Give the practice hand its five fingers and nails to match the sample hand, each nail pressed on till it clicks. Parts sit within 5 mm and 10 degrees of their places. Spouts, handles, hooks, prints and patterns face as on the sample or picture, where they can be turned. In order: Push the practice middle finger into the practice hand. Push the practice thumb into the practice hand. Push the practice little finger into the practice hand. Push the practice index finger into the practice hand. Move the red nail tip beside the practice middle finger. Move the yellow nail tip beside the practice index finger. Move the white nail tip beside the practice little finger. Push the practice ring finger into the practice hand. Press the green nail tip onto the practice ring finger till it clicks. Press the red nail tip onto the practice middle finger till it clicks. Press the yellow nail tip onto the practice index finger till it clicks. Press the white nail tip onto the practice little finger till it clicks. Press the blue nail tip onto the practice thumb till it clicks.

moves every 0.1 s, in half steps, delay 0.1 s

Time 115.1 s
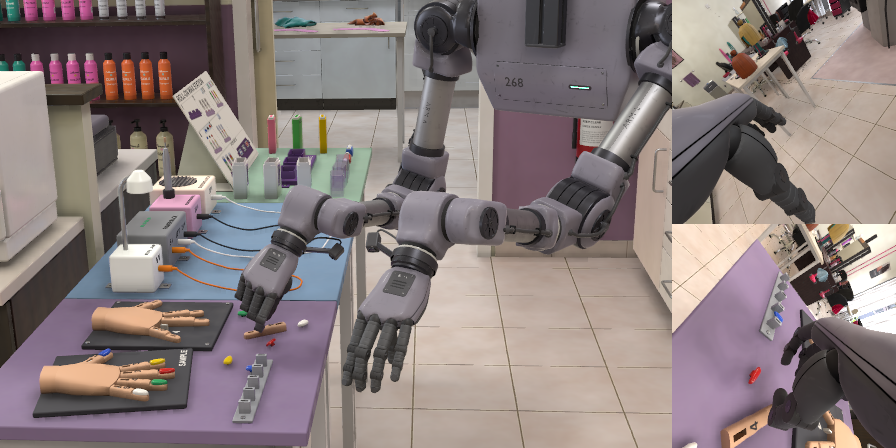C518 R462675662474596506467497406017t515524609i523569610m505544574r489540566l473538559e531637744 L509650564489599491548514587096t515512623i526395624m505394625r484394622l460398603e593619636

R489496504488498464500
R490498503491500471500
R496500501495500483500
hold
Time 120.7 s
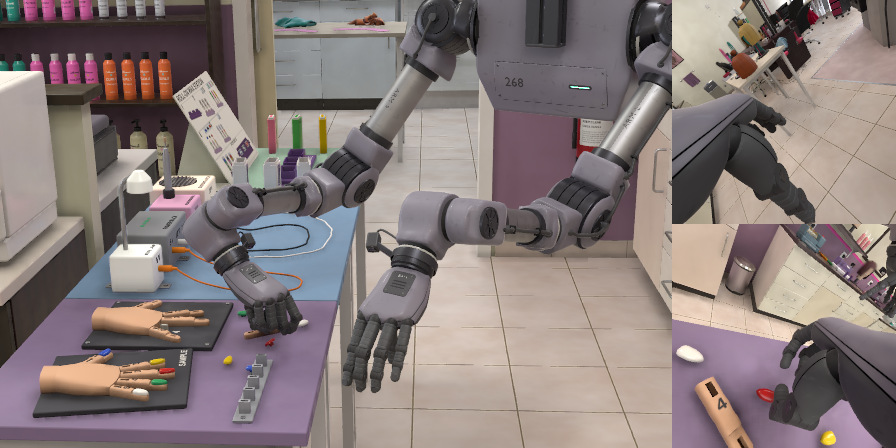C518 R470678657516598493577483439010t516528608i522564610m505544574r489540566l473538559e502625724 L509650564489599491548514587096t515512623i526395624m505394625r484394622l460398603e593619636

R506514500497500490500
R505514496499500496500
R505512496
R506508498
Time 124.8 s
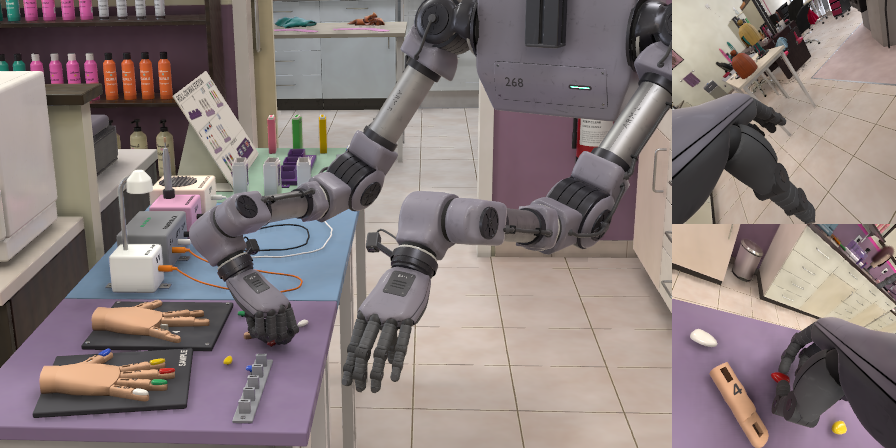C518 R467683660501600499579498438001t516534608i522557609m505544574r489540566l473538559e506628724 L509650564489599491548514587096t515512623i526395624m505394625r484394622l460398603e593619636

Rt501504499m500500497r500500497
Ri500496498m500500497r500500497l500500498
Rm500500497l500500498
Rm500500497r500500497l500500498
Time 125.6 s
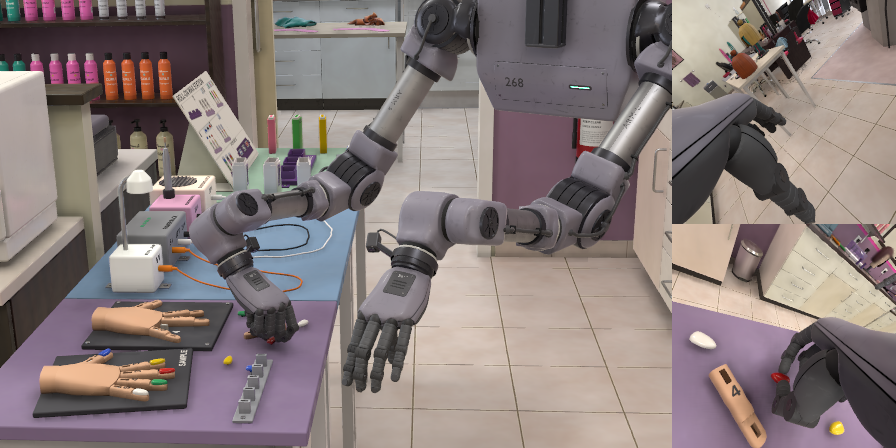C518 R467681660501600499579498438001t515534608i522556610m505544566r488541559l473539554e505627726 L509650564489599491548514587096t515512623i526395624m505394625r484394622l460398603e593619636

R473466515500524500500t502511495i499489494
R453474525500538500500t502512494i499488493
R436484535500554500500t502513494m500501499r500501499l500501499
R425494543500564500500i499487492m500501498r500501498
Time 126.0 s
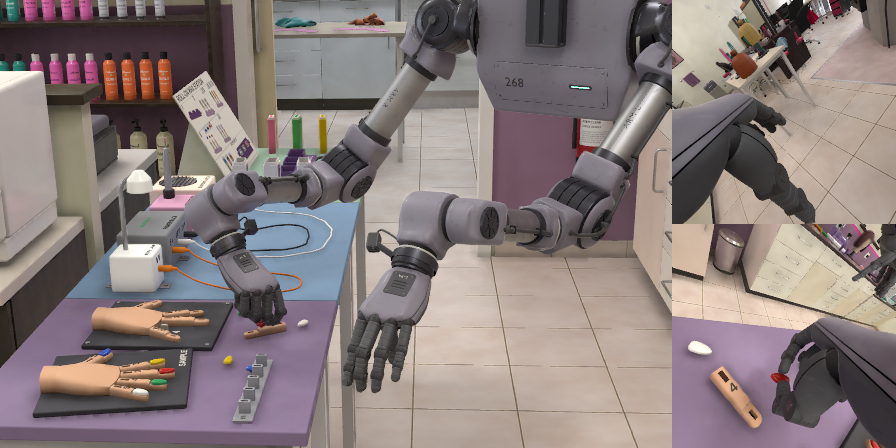C518 R460674664501600499563499422001t515534609i522556610m505544566r488541559l473539553e500623737 L509650564489599491548514587096t515512623i526395624m505394625r484394622l460398603e593619636

R418500547498572501500m500501498l500501498
R416502548498574501500m500500498r500501498
R420500544498570501500t502512494i499488492
R427502540501564502500i499489493m500500499
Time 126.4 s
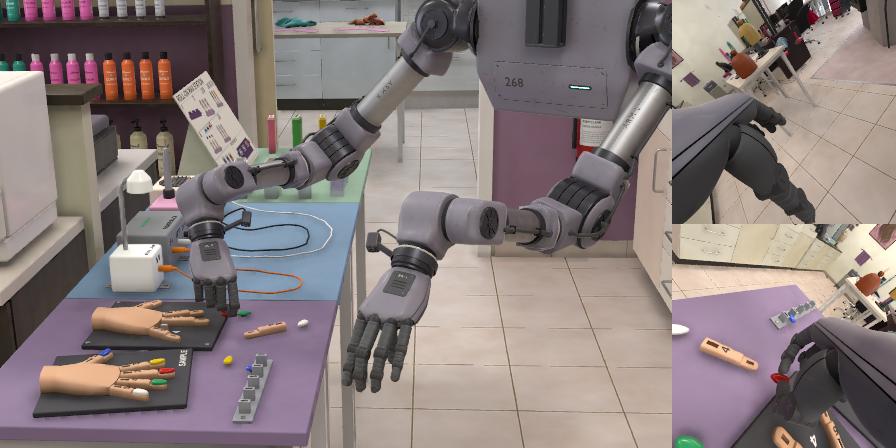C518 R442674674501600499514499401001t515534609i522556610m505545564r488543557l472540551e496616752 L509650564489599491548513587096t515512623i526395624m505394625r484394622l460398603e593619636

R439506534501552502500t502511495
R461510523498534501500
R478508511500520500500
R491506505i499490494
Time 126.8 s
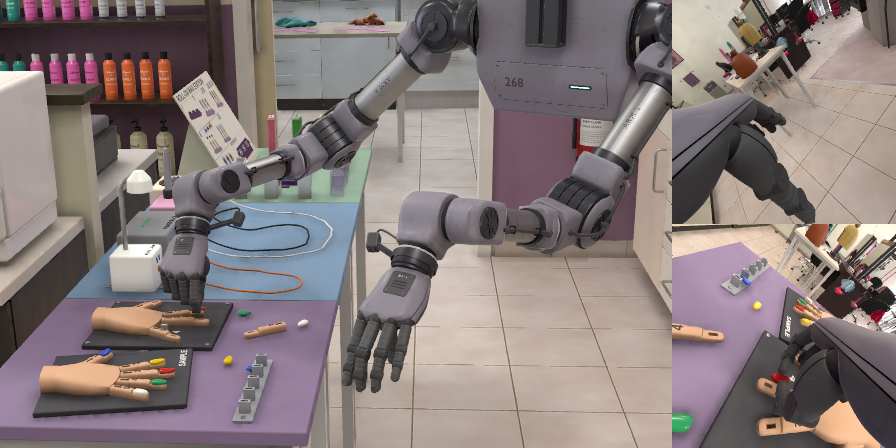C518 R431675680501600498481498402001t515534609i522556610m505545563r488543556l472540551e496615755 L509650564489599491548514587096t515512623i526395624m505394625r484394622l460398603e593619636

R498502501501502502500
hold
hold
R510504499500502500500
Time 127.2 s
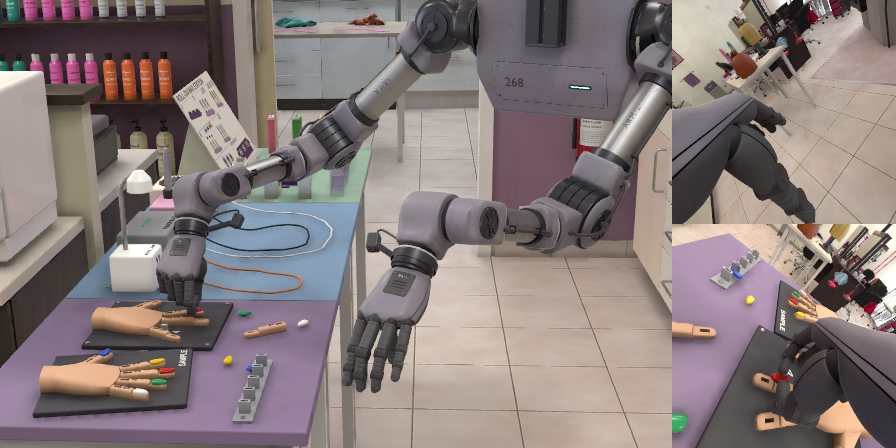C518 R430675680500600499478499402001t515534609i522556610m505545563r488543556l472540551e496615755 L509650564489599491548514587096t515512623i526395624m505394625r484394622l460398603e593619636

R518506498500504500500
R518510498
R510510499500502500500
R504508499
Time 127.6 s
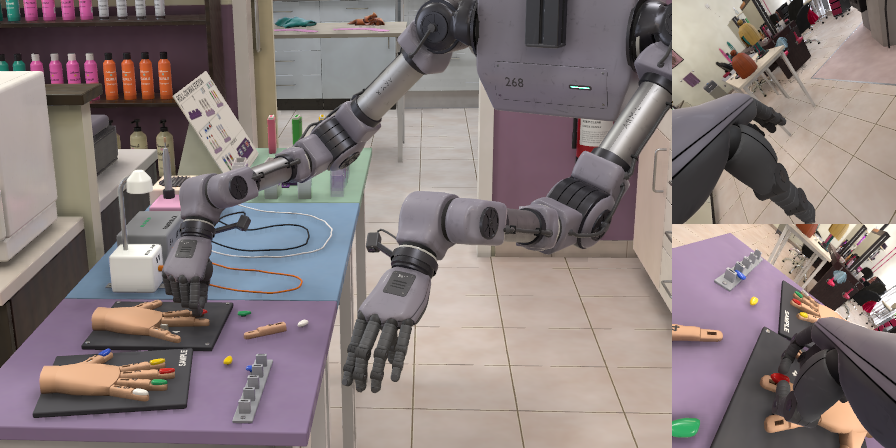C518 R433677680500600499477499403001t515534609i522556610m505545563r488543556l472540551e498616757 L509650564489599491548513587096t515512623i526395624m505394625r484394622l460398603e593619636

hold
hold
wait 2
R500502500
R500504500
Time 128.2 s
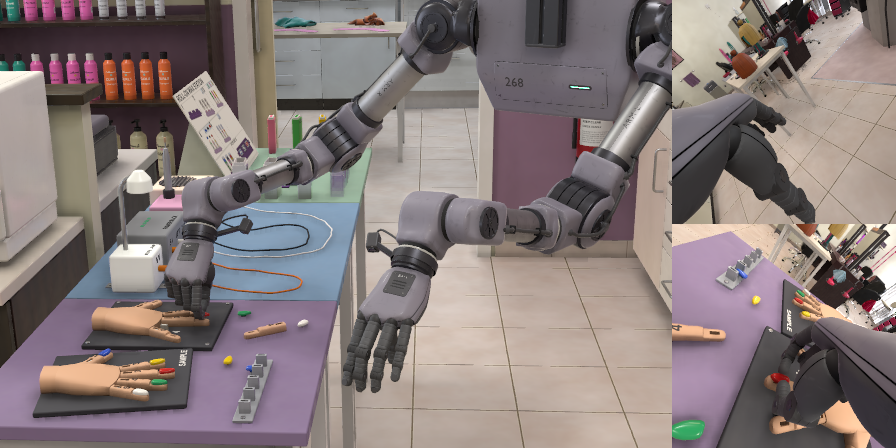C518 R434678680500600499476499403001t515534609i522556610m505545563r488543556l472540551e498617756 L509650564489599491548514587096t515512623i526395624m505394625r484394622l460398603e593619636

R500504500
R500504500
R501504502
R503506501
hold
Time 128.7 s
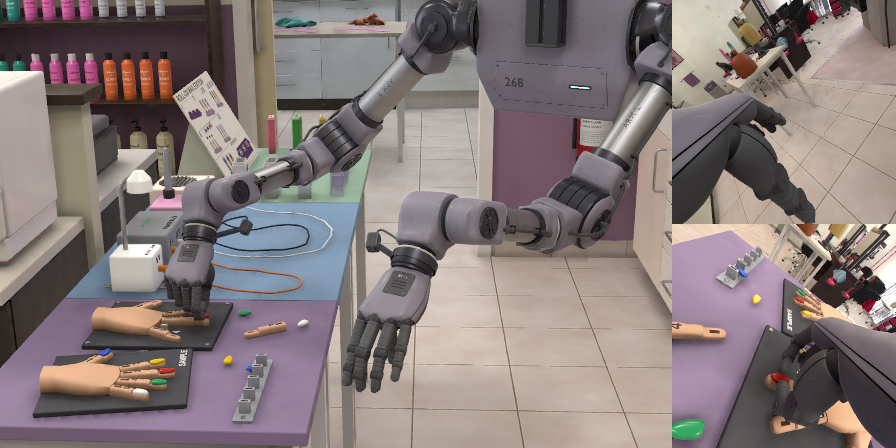C518 R433678680500600499476499403001t515534609i522556610m505545563r488543556l472540551e499617756 L509650564489599491548514587096t515512623i526395624m505394625r484394622l460398603e593619636

R503506501
hold
Ri499489493
hold
hold
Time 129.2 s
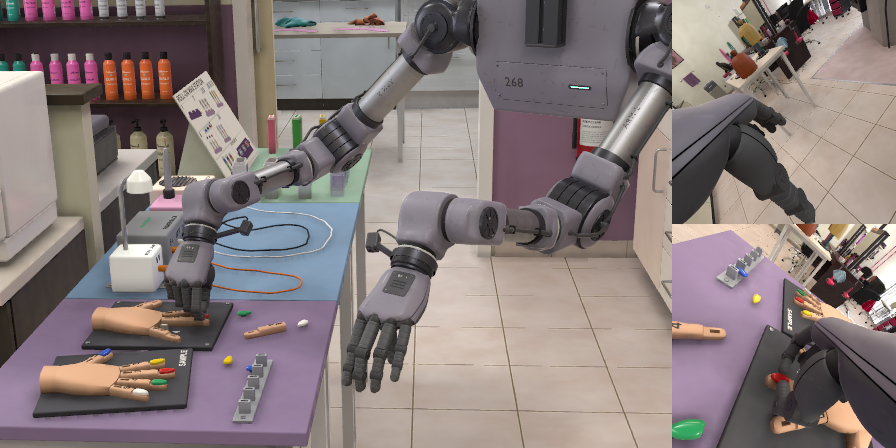C518 R433678680500600499476499403002t515534609i522556610m505545563r488543556l472540551e499617756 L509650564489599491548514587096t515512623i526395624m505394625r484394622l460398603e593619636

R503508501
R503510501
hold
Rt502513494i499488493
